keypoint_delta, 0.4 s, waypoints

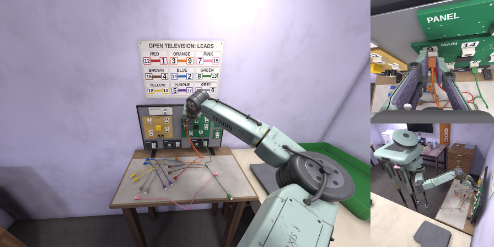R 8 303 631, -17 68 71, 98 20 3, 13. Base. Head -3 27. Camera 566, 0 45 89, 100 0 0

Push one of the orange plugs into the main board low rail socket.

R499503510513501502488496501 B500500500
